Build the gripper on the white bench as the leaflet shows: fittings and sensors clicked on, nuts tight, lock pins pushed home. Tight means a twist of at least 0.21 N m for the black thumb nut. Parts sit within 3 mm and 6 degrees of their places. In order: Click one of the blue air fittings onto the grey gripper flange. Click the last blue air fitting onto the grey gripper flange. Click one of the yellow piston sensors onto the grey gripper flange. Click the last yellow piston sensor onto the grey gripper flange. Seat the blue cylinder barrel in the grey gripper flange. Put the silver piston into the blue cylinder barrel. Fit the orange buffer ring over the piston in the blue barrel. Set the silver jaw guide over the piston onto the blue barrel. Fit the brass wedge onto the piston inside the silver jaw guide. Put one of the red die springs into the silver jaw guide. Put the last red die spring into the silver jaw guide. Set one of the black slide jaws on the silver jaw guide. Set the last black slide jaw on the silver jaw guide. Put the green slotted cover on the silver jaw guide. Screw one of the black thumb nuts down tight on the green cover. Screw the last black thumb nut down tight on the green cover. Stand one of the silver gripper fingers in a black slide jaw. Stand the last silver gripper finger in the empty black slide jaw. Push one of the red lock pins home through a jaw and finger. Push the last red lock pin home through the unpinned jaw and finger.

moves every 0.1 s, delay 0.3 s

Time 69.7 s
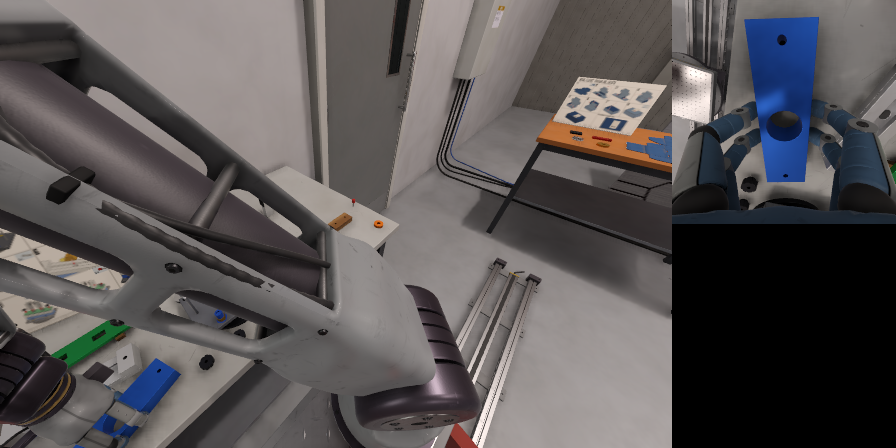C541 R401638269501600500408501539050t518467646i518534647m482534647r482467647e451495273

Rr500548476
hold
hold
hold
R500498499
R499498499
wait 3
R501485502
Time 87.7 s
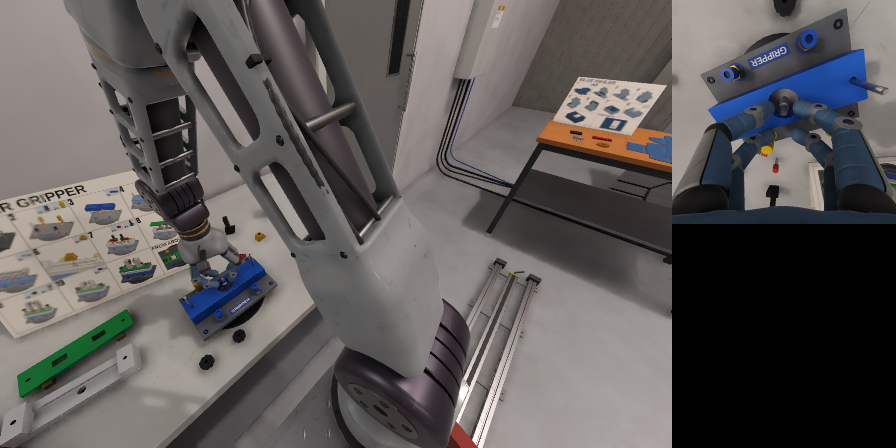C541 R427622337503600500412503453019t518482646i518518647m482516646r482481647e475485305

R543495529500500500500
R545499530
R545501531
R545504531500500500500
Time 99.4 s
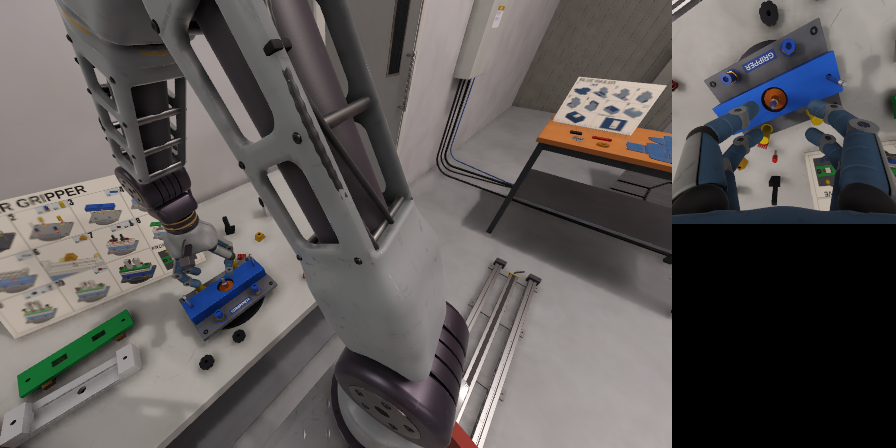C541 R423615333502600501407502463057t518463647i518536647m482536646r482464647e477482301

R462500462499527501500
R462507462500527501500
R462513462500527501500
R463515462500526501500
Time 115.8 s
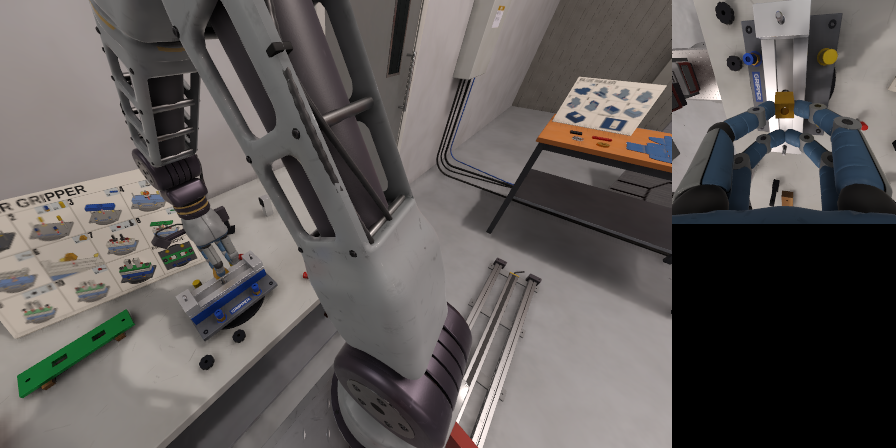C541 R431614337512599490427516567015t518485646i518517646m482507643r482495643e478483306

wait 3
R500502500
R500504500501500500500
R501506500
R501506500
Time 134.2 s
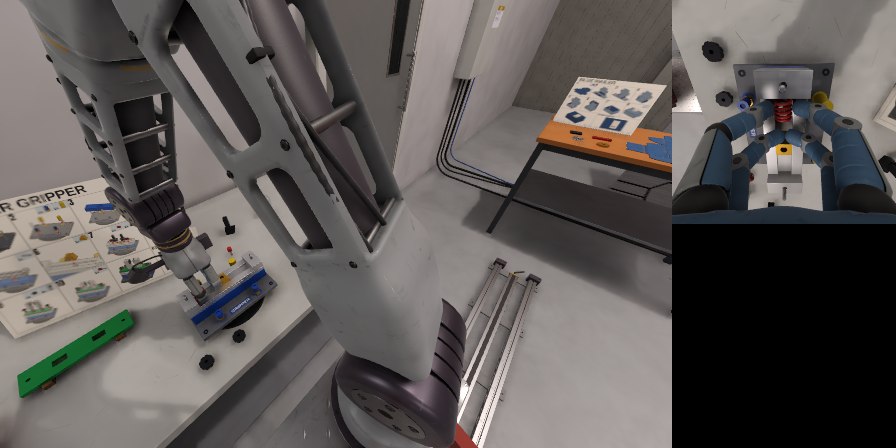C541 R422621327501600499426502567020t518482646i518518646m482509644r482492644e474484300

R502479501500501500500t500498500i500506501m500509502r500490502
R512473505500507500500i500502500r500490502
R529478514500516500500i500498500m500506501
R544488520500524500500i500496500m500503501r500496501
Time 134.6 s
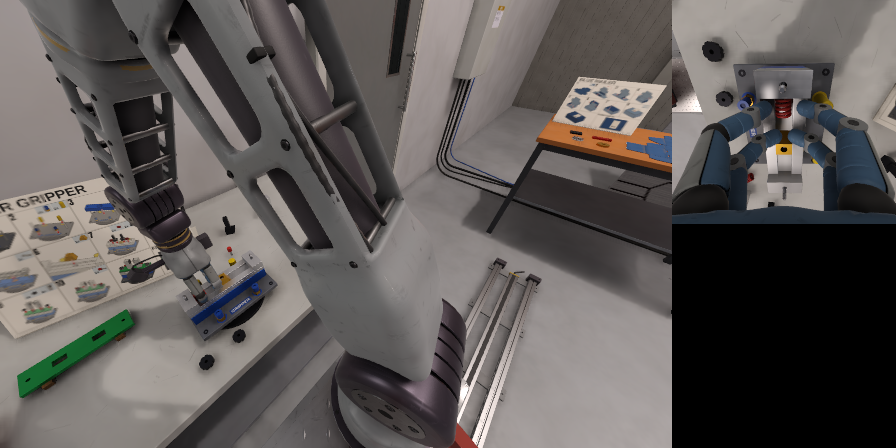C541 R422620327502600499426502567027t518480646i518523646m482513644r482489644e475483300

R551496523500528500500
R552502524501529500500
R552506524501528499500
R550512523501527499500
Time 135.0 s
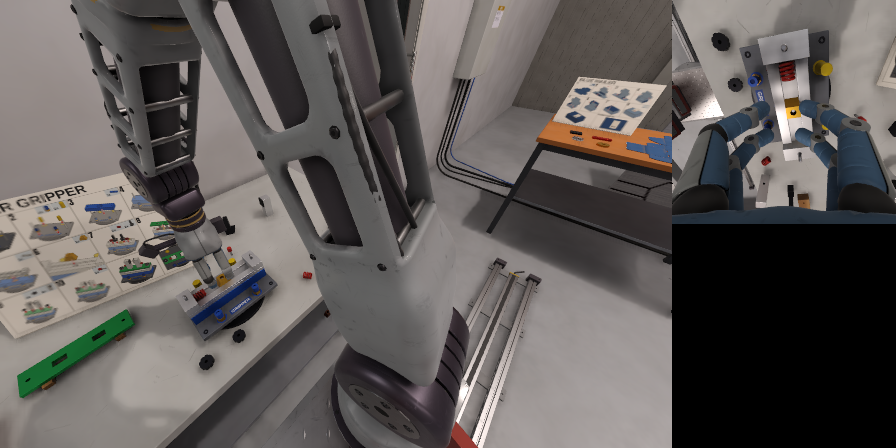C541 R433611332501600499441502581031t518477646i518524646m482521646r482479646e486478298

R547522522501526499500
R544530521501525500500
R541534520500523500500
R533533515500518499500
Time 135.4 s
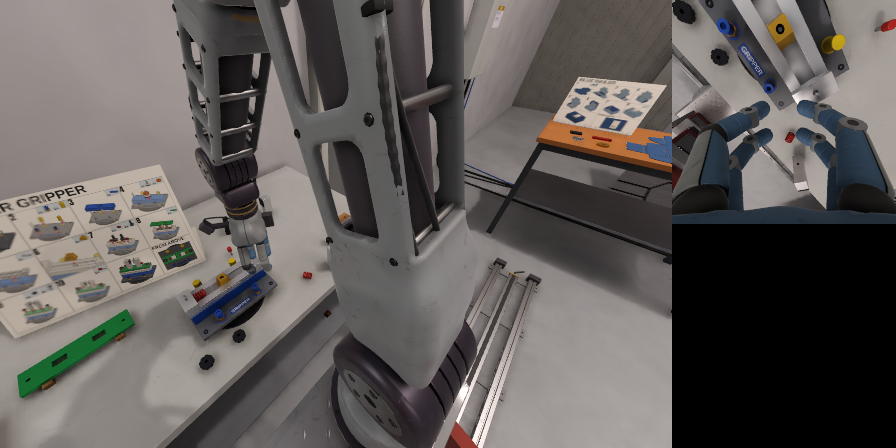C541 R454613342500600499478501598029t518477646i518522647m482522646r482478647e495476300

R520532509501511499500
R509525504
R503513502501501500500
hold
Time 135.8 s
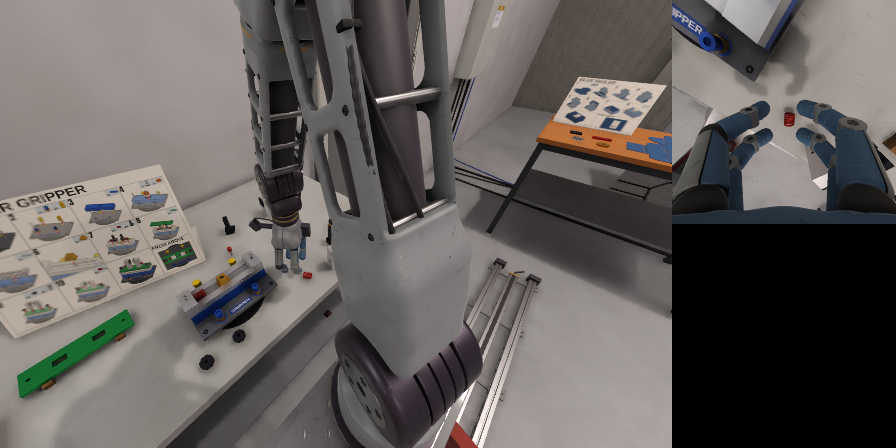C541 R471626350500600498510502599029t518477646i518522647m482522646r482478647e495480313

hold
hold
hold
R498510500
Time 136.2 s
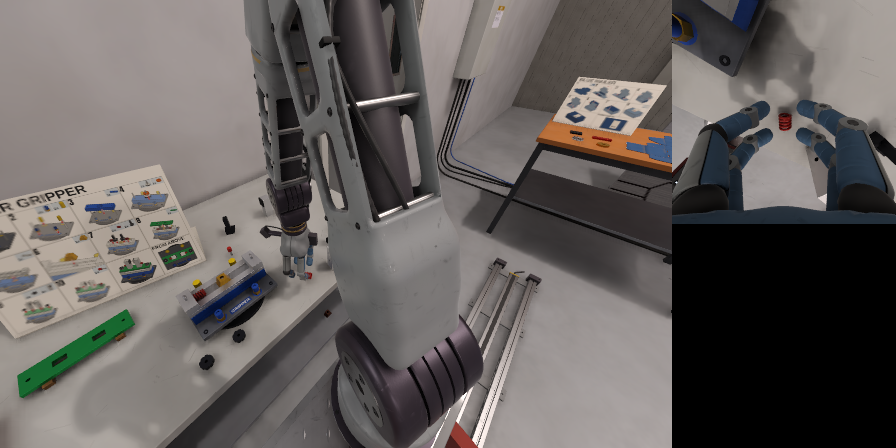C541 R473633351500600499515501599029t518477646i518522647m482522646r482478647e493483319

R497519500
R497520501
R499513500
R500507500
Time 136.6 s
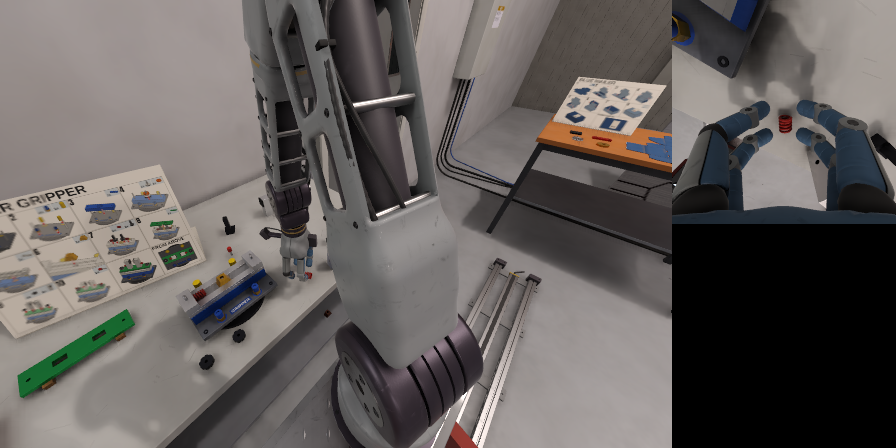C541 R473635351500600499514501599029t518477646i518522647m482522646r482478647e492484320

hold
hold
Rt500501500i500498500m500499500r500502500
Rt500505500i500495500m500495500r500505500
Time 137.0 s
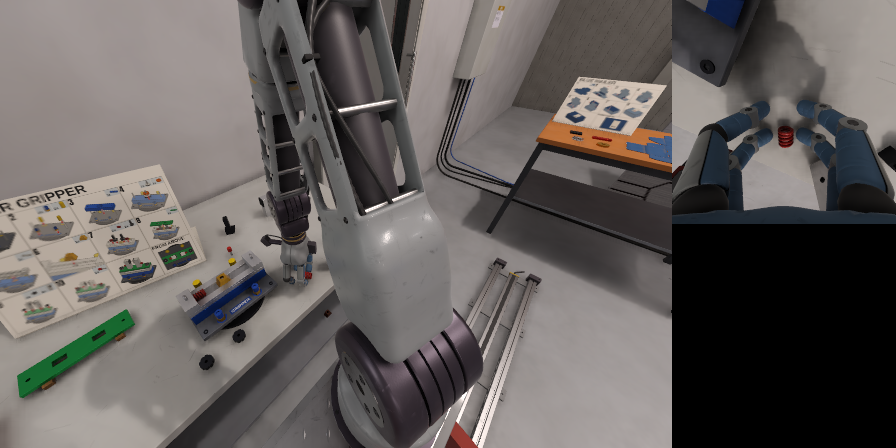C541 R473640351500600499514500599029t518477646i518522647m482522646r482478647e489488325

hold
Rt500505500i500495500m500495500r500505500
Rt500505500i500495500m500495500r500505500
Rt500505500i500495500m500495500r500505500
Rt500505500i500495500m500500499r500501500
Rt500505500i500495500m500500499r500500499
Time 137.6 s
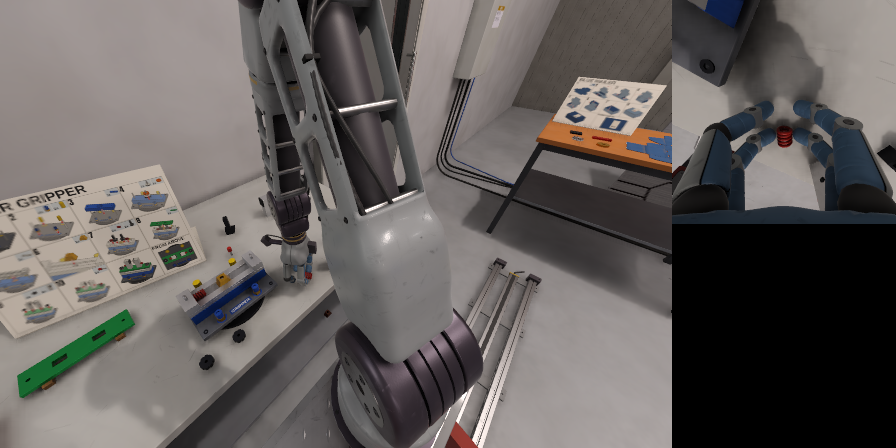C541 R473640351500600500514500599020t518482646i518518647m482518646r482482647e489488325

Rt500501499i500497499m500494498r500506498
Rt500504498i500493497m500488497r500512496
Rt500507496i500488494m500483494r500517494
Rt500508496i500488494m500482493r500518493
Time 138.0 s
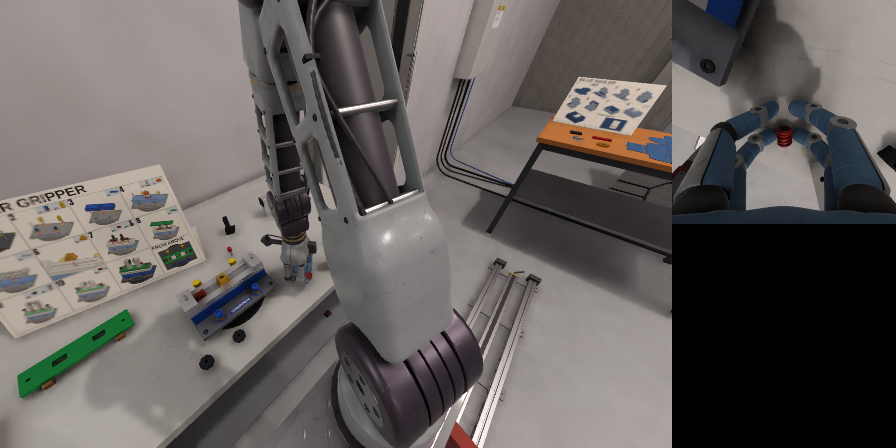C541 R473640351500600500514500599008t518488646i518512647m482518647r482483647e489488325

hold
Rt500498501i500502501m500491497r500508497
Rt500496502i500505502m500494498r500505498
hold
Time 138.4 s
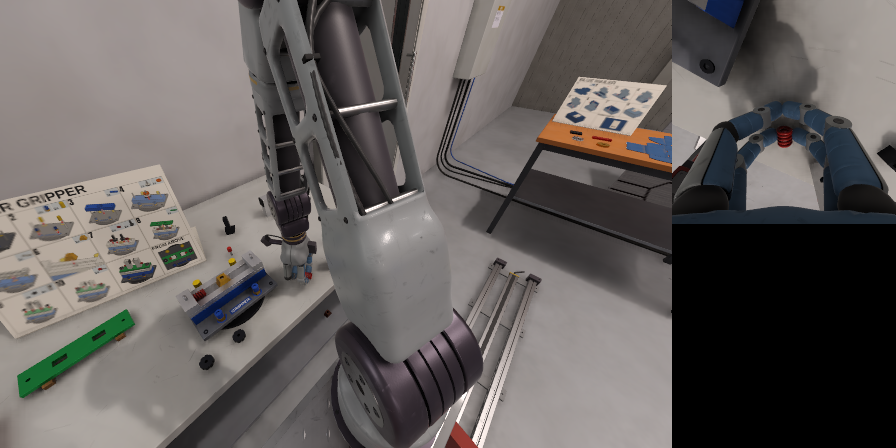C541 R473640351500600500514500599000t518493644i518505643m482516647r482485646e489488325

Rt500499500i500501500m500491497r500509497
Rt500505497i500493496m500485494r500515494
Rt500508497i500489495m500482493r500518493
hold
Rt500502499i500497499m500486495r500514495
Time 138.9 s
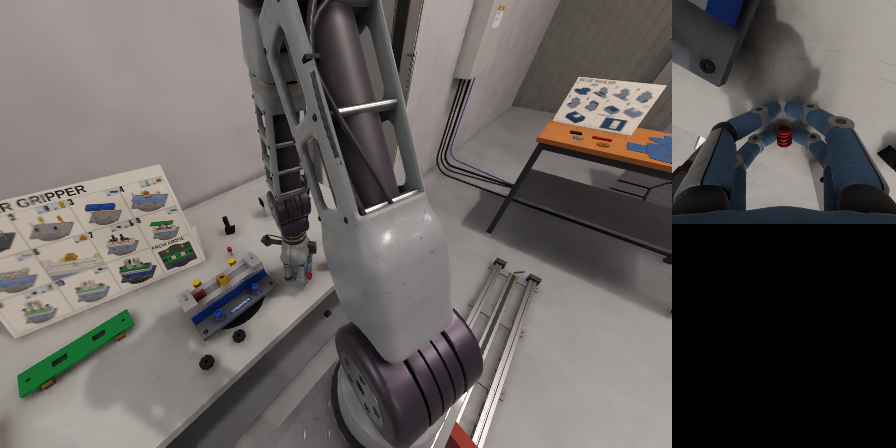C541 R473640351500600500514500599003t518489645i518509645m482516647r482484647e489488325

Rt500496501i500505502m500495498r500506498
Ri500505502
Ri500504502r500506498
Rt500503499i500496499m500488496r500512496
Rt500508497i500489495m500482493r500518493
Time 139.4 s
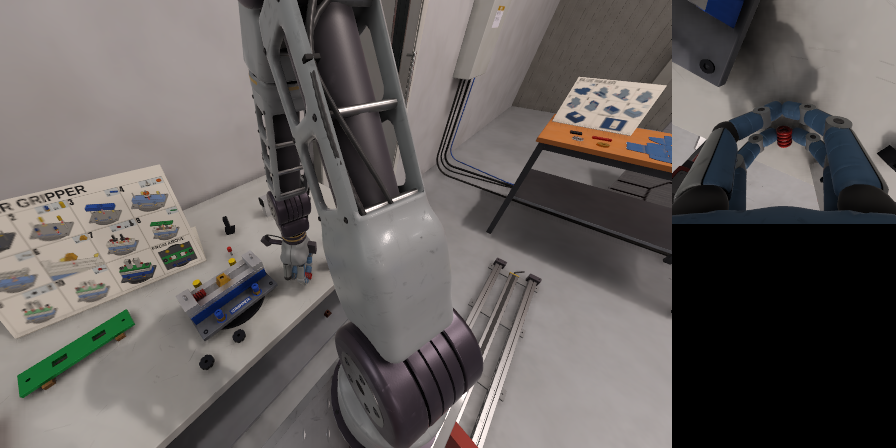C541 R473640351500600500514500599000t518492644i518505643m482516647r482484647e489488325

hold
Rt500505498m500482493
Rt500498501i500502501m500491497r500508497
Rt500496501i500505502m500494498r500505498
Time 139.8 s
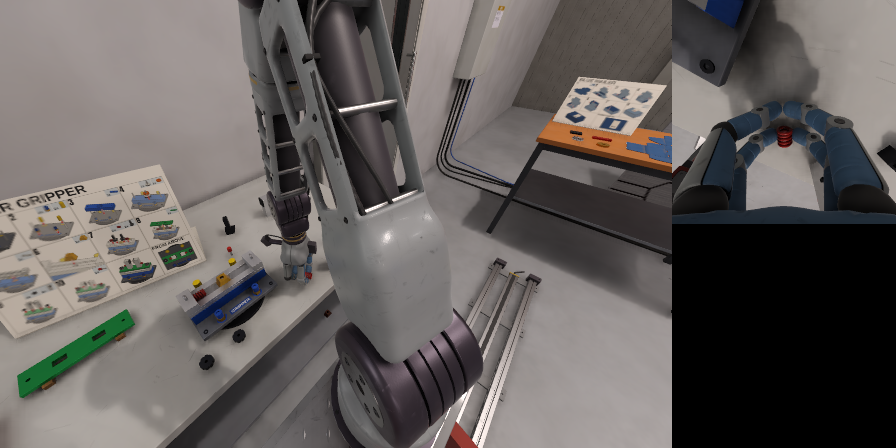C541 R473640351500600500514500599000t518492644i518505644m482516647r482485647e489488325

hold
Rt500499500i500501500m500491497r500509497
Rt500505498i500493497m500485494r500515494
Rt500508497i500489495m500482493r500518493
hold
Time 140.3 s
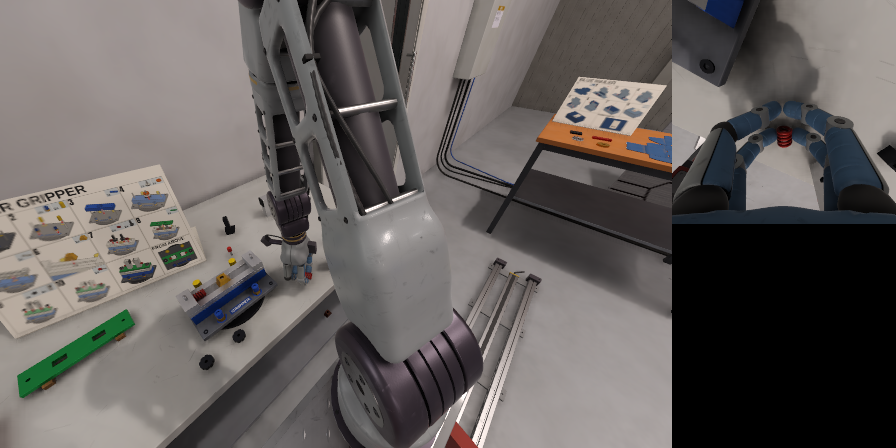C541 R473640351500600500514500599003t518489645i518508644m482516647r482484647e489488325

Rt500502499i500497499m500486495r500514495
Rt500496501i500505502m500495498r500506498
hold
Rt500497501m500494498
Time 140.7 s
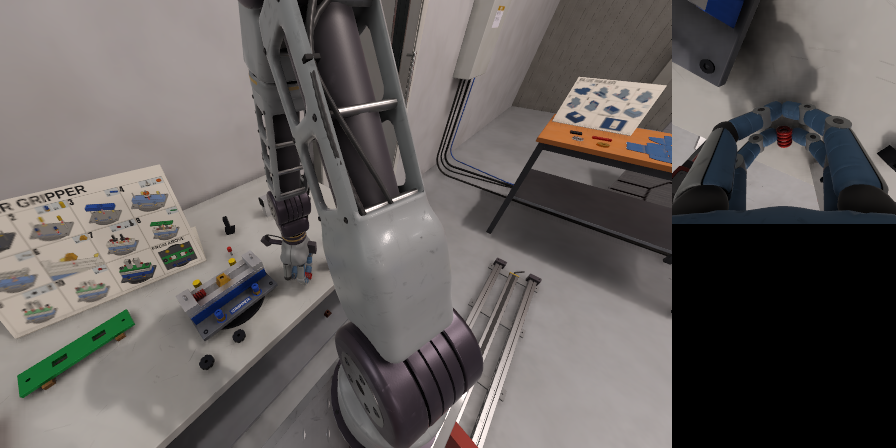C541 R473640351500600500514500599000t518493644i518505643m482515646r482485646e489488325

Rt500503500i500497499m500488496r500512496
Rt500508497i500489495m500482493r500518493
Rm500482493
Rm500482493
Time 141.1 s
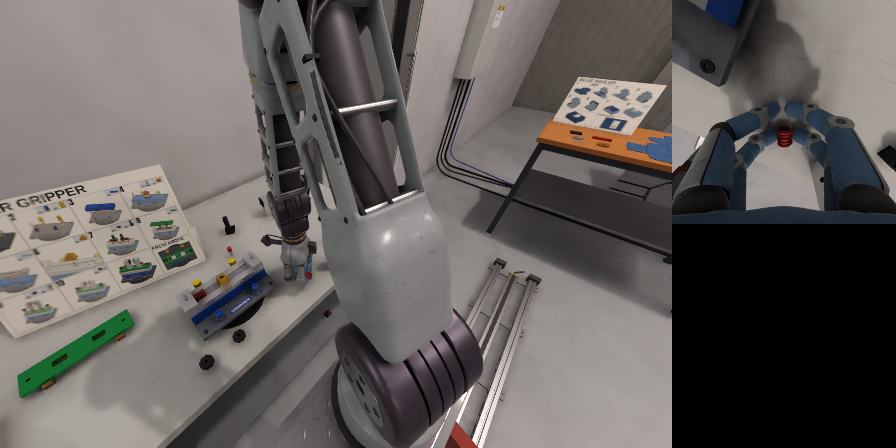C541 R473640351500600500514500599004t518489645i518509645m482517647r482484647e489488325

Rt500498501i500502501m500491497r500508497
Rt500496502i500505502m500494498r500505498
hold
Rt500499500i500501500m500491497r500509497
Rt500505497i500493496m500485494r500515494
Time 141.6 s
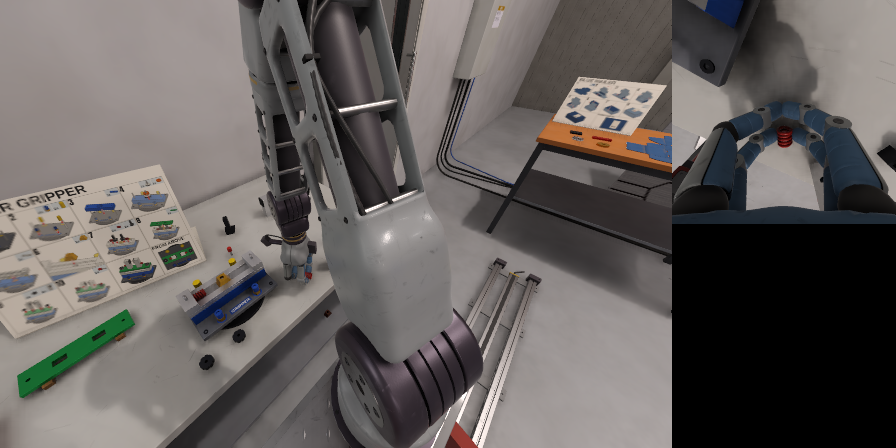C541 R473640351500600500514500599000t518492644i518505643m482516647r482485647e489488325

Rt500508497i500489495m500482493r500518493
Rt500507497
Rt500502499i500497499m500486495r500514495
Rt500496501i500505502m500495498r500506498
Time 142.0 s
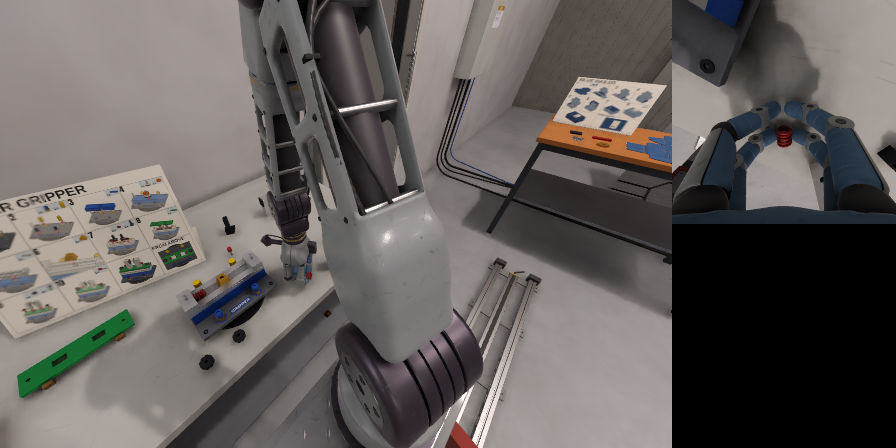C541 R473640351500600500514500599001t518490645i518507644m482516647r482484647e489488325

hold
Rm500494498
Rt500503499i500497499m500488496r500512496
Rt500508497i500490496m500482493r500518493
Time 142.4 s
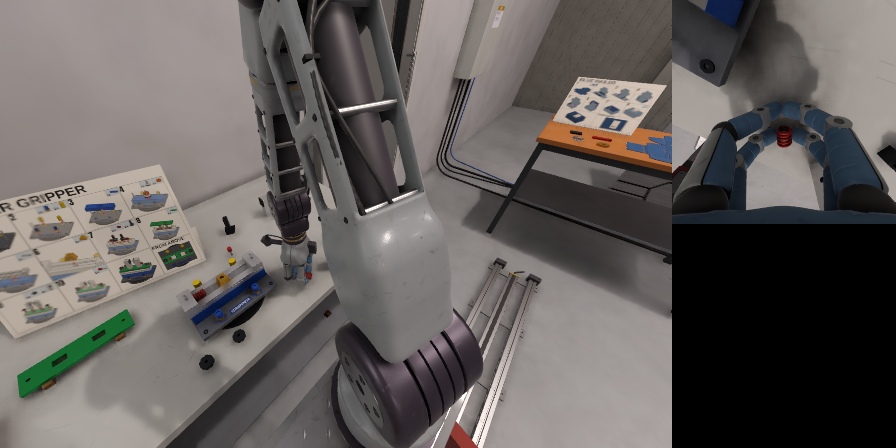C541 R473640351500600500514500599000t518491644i518506643m482516647r482484647e489488325

Ri500489495m500482493
Rm500482493
Rt500497501i500503501m500492497r500507497
Rt500496501i500505502m500494498r500505498
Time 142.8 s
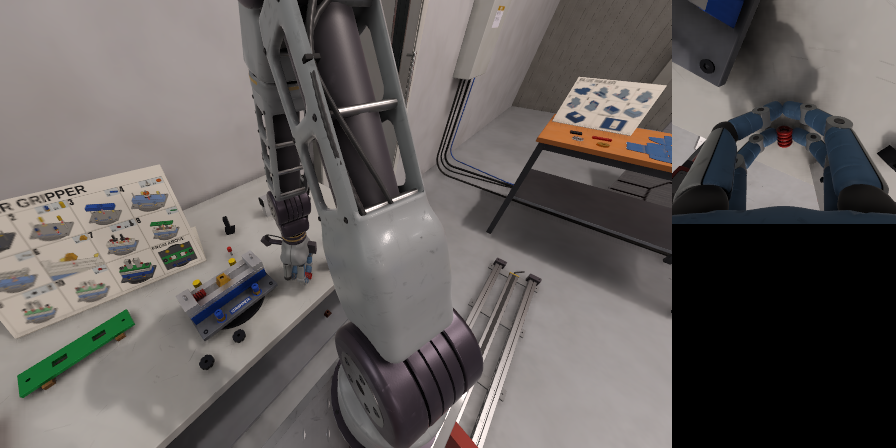C541 R473640351500600500514500599000t518493644i518505643m482516646r482485647e489488325

Rt500496501
Rt500501500i500499500m500491497r500509497
R499495500t500506498i500492497m500485494r500516494
R497483500500499500500t500508497i500489495m500482493r500518493
R492469498500494500500
